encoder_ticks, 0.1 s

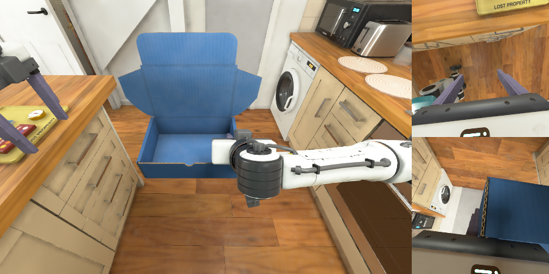R joints 74 30 -89 129 18 -99 92, 506 -78 68, 83 0 -56, 0 100 0, 9. L joints 116 64 -98 97 103 -104 -57, 440 367 162, 0 0 -100, 100 0 0, 100. Torso joints 390. Base. Head 0 45. Camera 150 0 427, 71 0 -71, 0 -100 0
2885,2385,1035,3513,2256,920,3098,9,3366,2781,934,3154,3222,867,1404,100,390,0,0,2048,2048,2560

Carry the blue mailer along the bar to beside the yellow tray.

2884,2386,1036,3511,2257,924,3098,0,3365,2779,933,3150,3222,868,1402,100,391,11,0,2048,2047,2560
